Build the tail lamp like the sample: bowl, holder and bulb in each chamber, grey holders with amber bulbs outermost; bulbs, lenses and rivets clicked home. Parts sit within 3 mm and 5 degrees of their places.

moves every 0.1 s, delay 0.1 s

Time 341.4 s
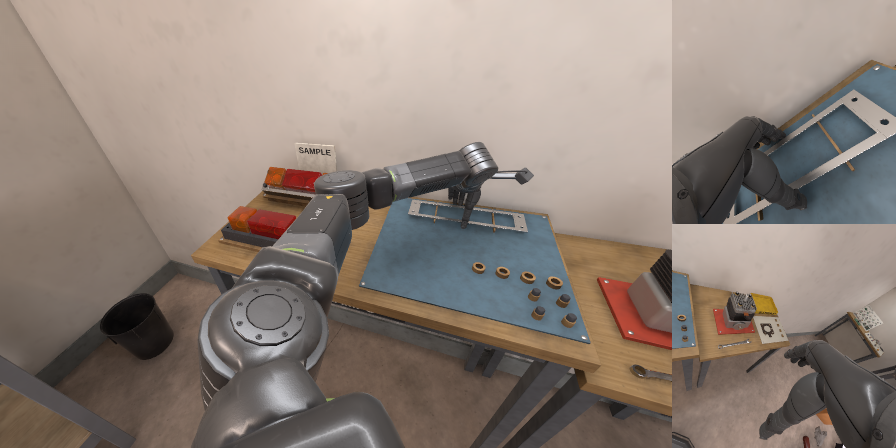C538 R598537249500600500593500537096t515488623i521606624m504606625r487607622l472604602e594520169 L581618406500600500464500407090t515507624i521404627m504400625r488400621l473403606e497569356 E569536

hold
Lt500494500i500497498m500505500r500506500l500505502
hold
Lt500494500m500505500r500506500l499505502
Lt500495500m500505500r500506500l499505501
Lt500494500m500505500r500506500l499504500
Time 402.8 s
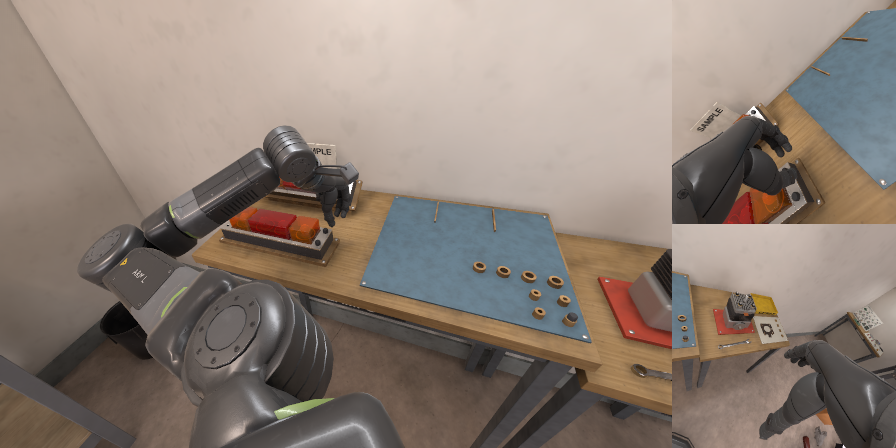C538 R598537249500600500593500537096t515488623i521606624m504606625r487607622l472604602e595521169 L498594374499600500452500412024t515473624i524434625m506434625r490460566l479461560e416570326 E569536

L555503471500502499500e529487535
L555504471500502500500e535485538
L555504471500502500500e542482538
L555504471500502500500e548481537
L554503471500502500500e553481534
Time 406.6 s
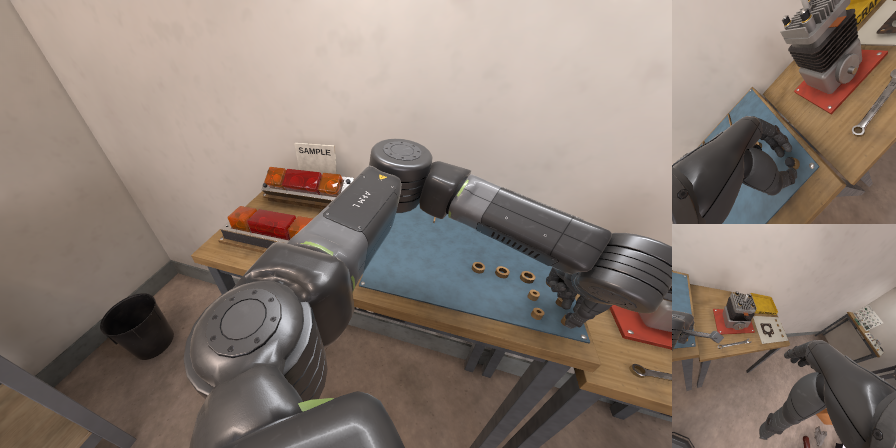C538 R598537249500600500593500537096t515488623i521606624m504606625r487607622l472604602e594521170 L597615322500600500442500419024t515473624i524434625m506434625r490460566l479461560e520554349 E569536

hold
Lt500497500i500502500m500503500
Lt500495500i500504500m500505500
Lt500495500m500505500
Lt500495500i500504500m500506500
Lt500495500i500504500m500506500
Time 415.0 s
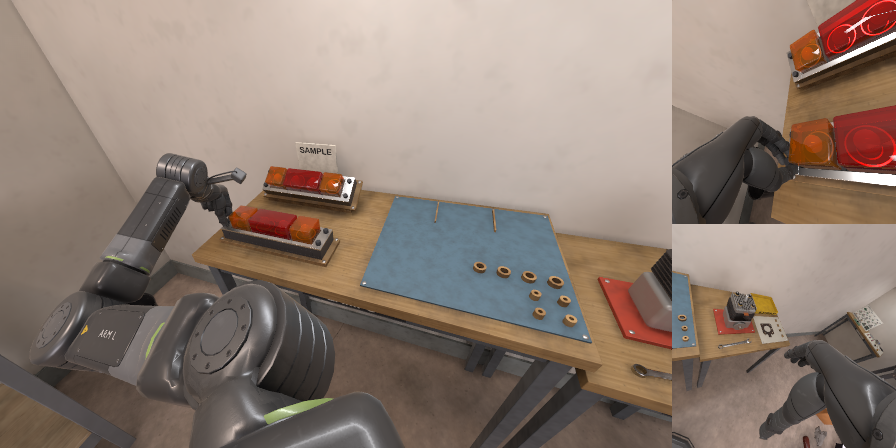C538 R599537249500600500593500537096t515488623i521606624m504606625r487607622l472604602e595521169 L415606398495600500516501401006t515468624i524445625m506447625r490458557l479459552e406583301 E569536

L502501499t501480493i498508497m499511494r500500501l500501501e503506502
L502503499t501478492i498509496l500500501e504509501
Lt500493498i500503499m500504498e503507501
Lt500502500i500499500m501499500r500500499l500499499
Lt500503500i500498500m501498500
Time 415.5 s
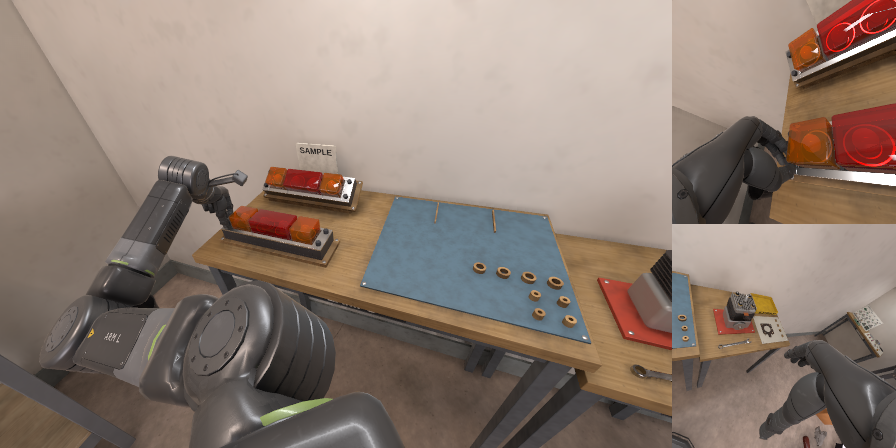C538 R599537249500600500593500537096t515488623i521606624m504606625r487607622l472604602e595521169 L416607398495600501516501401006t515467624i524445625m506447625r490458558l478459553e408586302 E569536

Lt500503500i500498500m500498500
Lt500503500i500497500m500498500
Lt500506500i500492500m500493500r500500501l500501501
Lt500506501i500491500m500489500r500500503l500502503
Lt501506501i500492500m500491500r500501504l500501503
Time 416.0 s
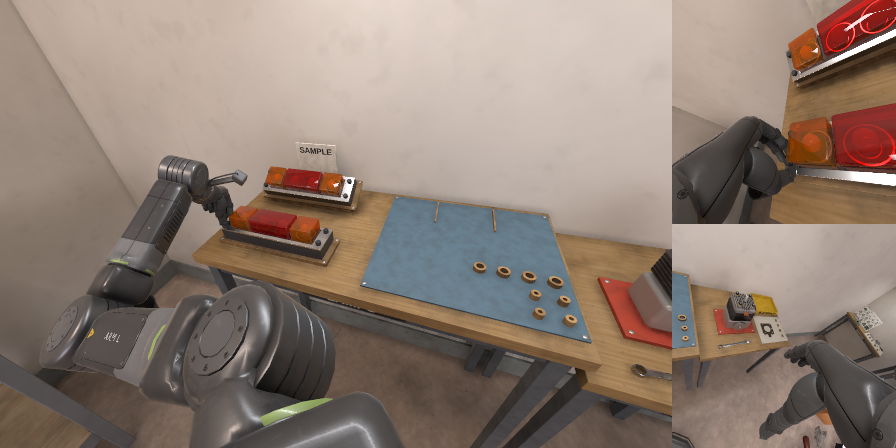C538 R599537249500600500593500537096t515488623i521606624m504606625r487607622l472604602e595521169 L416607398495600500516501401019t515473624i524438625m506439625r490458559l478459553e407586302 E569536

Lt501501500i500494500m500497500r500500504l501501505
L501498500t500497500r499500503l501501504
L501494500t500495500
L501489500i500501500r500500502l500500502
L500488502500500497500i500503500
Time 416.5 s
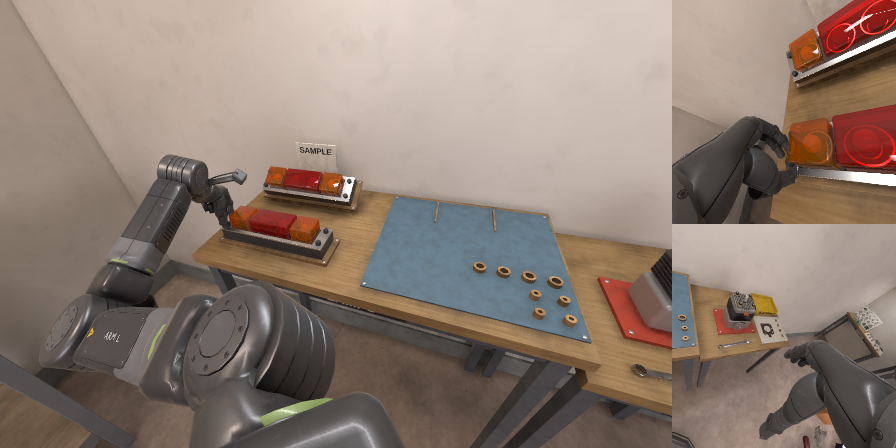C538 R599537249500600500593500537096t515488623i521606624m504606625r487607622l472604602e595521169 L416605398495600500516501401022t515471625i524432625m506436625r490458563l479461558e407585302 E569536

L500490505500500495500i500504500l500500501
L499494509r500501501
L499499512
L499502509
L500503504r500501501
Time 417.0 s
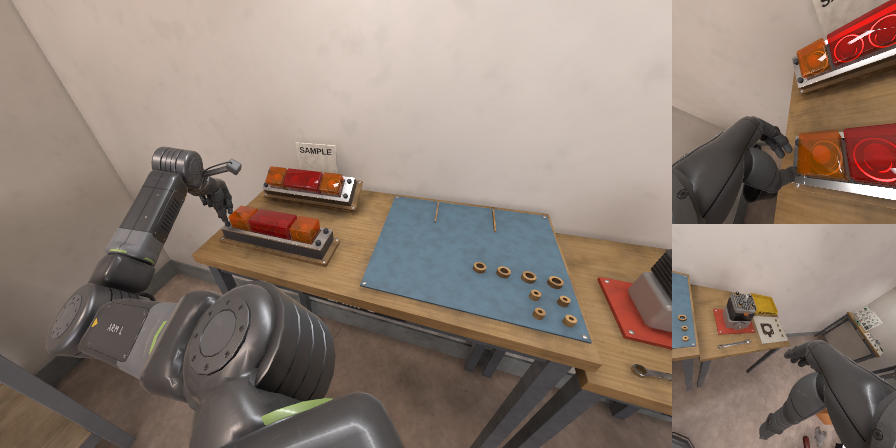C538 R599537249500600500593500537096t515488623i521606624m504606625r487607622l472604602e595521169 L415604402500600500516500401019t515471625i524436625m506436625r490459565l478461559e408583306 E569536

L501506500500500500500
L501509498
L501513498
L500516499t500501500
L500516500
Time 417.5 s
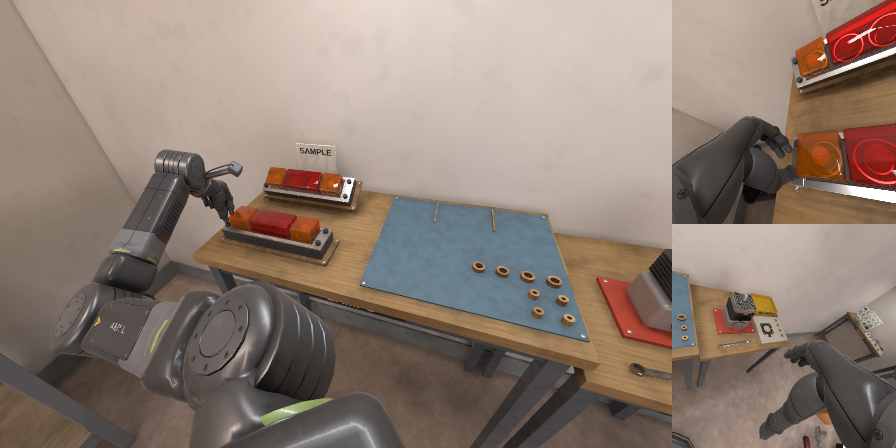C538 R598537249500600500593500537096t515488623i521606624m504606625r487607622l472604602e594521171 L415605403500600501516501401016t514468624i524436625m506436625r490460566l478461559e408584307 E569536

Lt501503501
Lt502504501
Lt502505502
Lt503506502
L498510501
L498503502t504506503
L499497502t503507503
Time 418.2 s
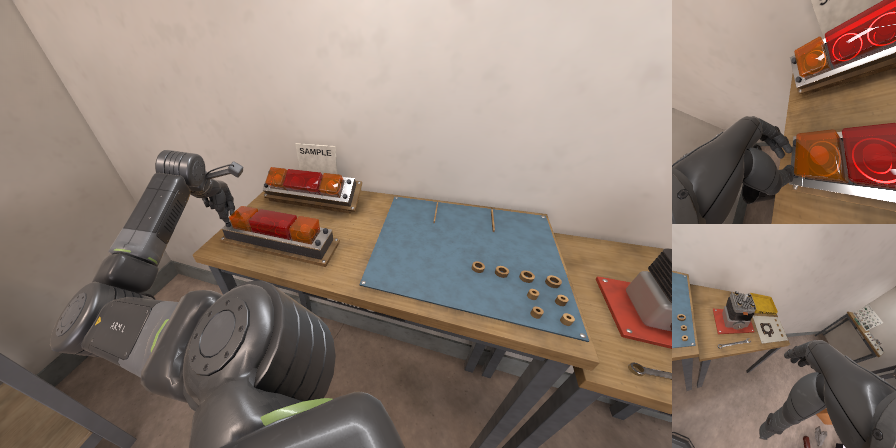C538 R598537249500600500593500537096t515488623i521606624m504606625r487607622l472604602e595521171 L415605403500600500516500401017t515469624i524436625m506436625r490460566l478461559e408583307 E569536

L500493501
L501486499
L502478498t500500499
L500470494t499502499i500495500m500495500e499491505
L496463489t498507499i500489500m500490500
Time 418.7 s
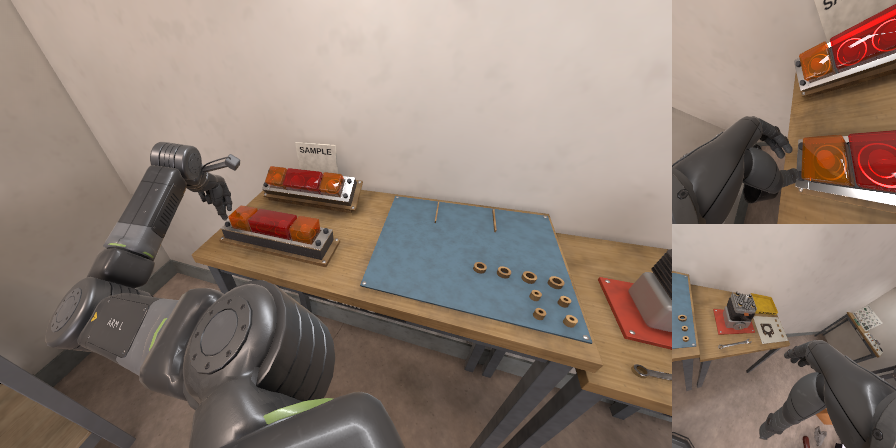C538 R599537249500600500593500537096t515488623i521606624m504606625r487607622l472604602e595521169 L414597402500600500516500401023t517474625i524435625m506435625r490460566l478461559e408580307 E569536

L491459483t499513499i500485500m500485500
L488460477t499515499i500484500m500484500
L487464475t500511500e497495496
L489471477e500502499
L492481483t500502500e500502499
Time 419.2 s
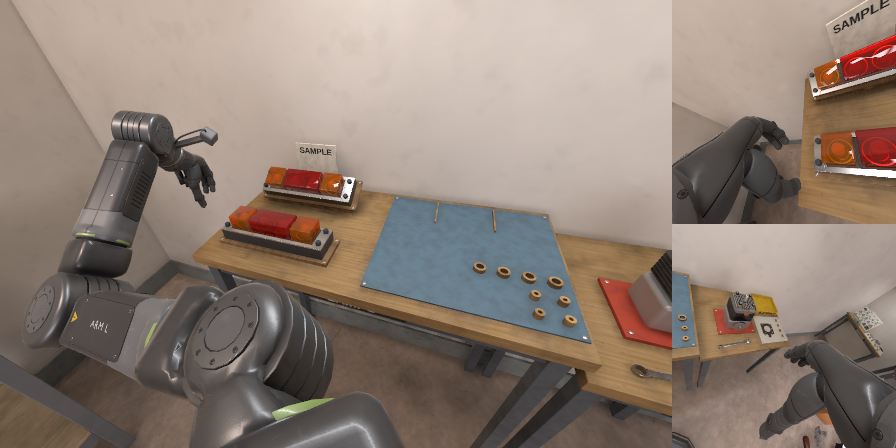C538 R599537249500600500593500537096t515488623i521606624m504606625r487607622l472604602e595521170 L409581393500600501516501401058t515490624i524417625m506417625r490460566l478461559e406577305 E569536

Re499498500 L495490489
L498495494
L499499497
hold
hold
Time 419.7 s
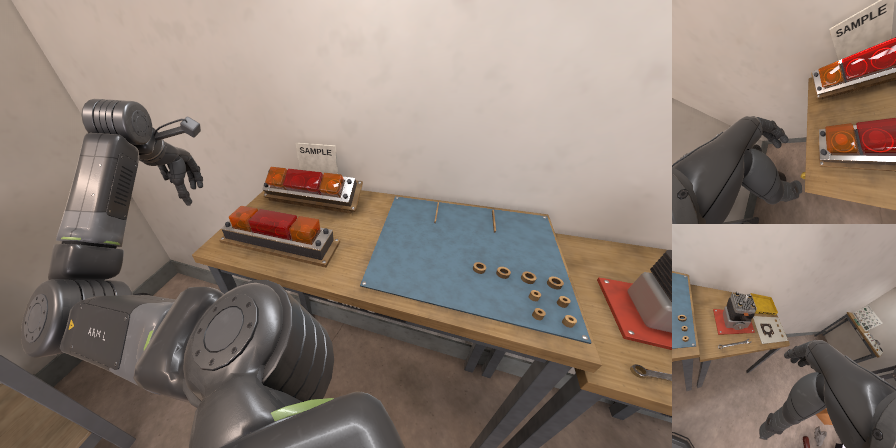C538 R599537249500600500593500537096t515488623i521606624m504606625r487607622l472604602e595520169 L407578389500600500516500401060t515491624i524416625m506416625r490460566l478461559e405576304 E569536

hold
L502498499
hold
hold
hold
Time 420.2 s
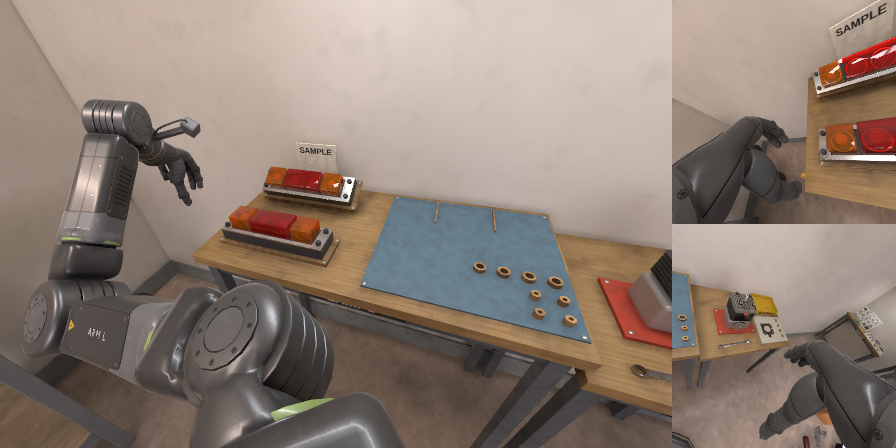C538 R599537249500600500593500537096t515488623i521606624m504606625r487607622l472604602e595520169 L407577389500600500516500401060t515491624i524416625m506416625r490460566l478461559e405576304 E569536

hold
hold
hold
hold
hold
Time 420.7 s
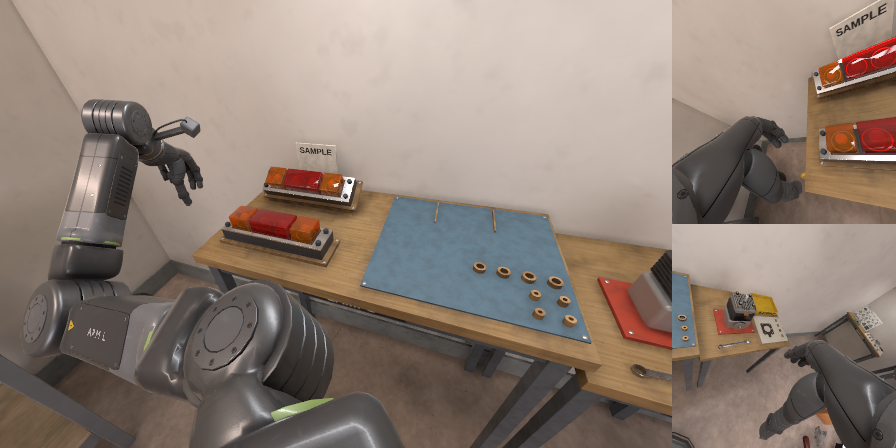C538 R599537249500600500593500537096t515488623i521606624m504606625r487607622l472604602e595520169 L407577389500600500516500401060t515491624i524416625m506416625r490460566l478461559e405576304 E569536

done
